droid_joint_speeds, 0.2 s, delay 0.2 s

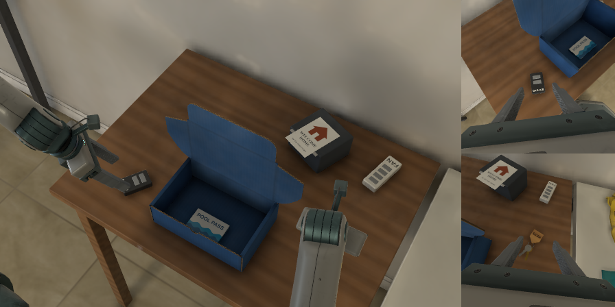R joints 18 33 -20 93 26 -70 18, 676 -377 80, 52 -1 -86, 3 -100 3, 79. L joints 71 39 -118 114 27 -48 70, 547 135 82, 39 -26 -88, -55 -83 0, 76. Torso joints 897. Base. Camera 69 -477 1157, 50 31 -81, 52 -85 0

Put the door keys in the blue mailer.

[0.00, 0.00, 0.00, -0.01, 0.00, 0.00, 0.00, 0.38, -0.01, -0.01, 0.00, -0.01, 0.00, 0.00, 0.00, 0.41, 0.000, 0.000, 0.000, 0.00]
